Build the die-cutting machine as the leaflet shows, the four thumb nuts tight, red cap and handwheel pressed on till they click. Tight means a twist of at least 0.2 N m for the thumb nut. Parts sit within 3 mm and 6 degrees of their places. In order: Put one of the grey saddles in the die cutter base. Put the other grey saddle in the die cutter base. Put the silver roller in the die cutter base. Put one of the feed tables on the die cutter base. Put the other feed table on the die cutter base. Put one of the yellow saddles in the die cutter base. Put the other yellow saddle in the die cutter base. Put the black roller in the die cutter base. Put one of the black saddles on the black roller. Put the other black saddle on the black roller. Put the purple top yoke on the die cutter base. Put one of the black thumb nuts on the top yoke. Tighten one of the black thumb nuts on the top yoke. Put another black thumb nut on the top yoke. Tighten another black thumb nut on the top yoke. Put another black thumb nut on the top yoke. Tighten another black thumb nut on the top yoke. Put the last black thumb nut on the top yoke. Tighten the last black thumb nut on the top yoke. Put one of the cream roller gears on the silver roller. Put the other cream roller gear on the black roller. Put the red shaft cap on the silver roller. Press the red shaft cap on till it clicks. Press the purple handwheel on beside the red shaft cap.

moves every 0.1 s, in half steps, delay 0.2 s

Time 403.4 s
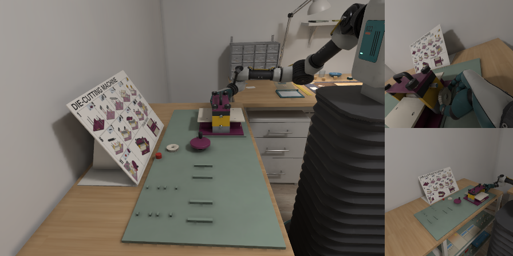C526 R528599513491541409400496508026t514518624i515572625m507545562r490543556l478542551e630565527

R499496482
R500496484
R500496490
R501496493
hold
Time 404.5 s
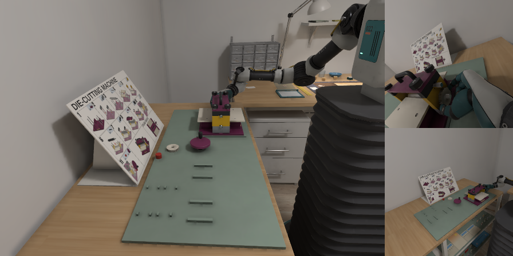C526 R527600509491541409400496508027t514517624i515573625m507545562r490543556l478542551e631566526

Rt501494500i500507500m500499503r500499502l500499501
Rt501496500i500506500m500499506r500497503l501497503
Rt501499500r500499505l501498505
Rm500500506r500499504l500499503
R503496500t500501500m500500506l500500502
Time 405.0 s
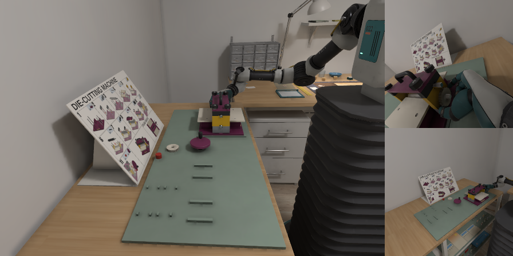C526 R527600509491541409400496508035t515512624i515580625m507544567r490541559l479539554e631566526

R502496504m500500505r500500502l500500502
R502496510m500500503r500500502
R502496520r500500502l501500502
R503498528r500500502
R504496534r500500502l500500502
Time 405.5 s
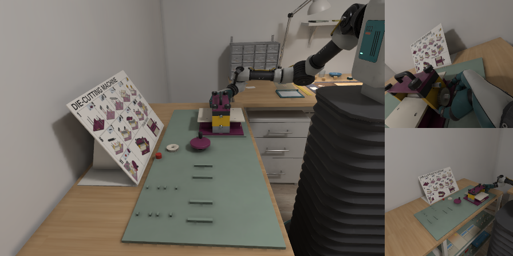C526 R527599511491541409400496508035t515512624i515581625m507544574r490541563l478539557e630565527

R505496532r500500502
R504496524l500500501
R503492512503500500500
R500482503506502499500
R497466497511502496500
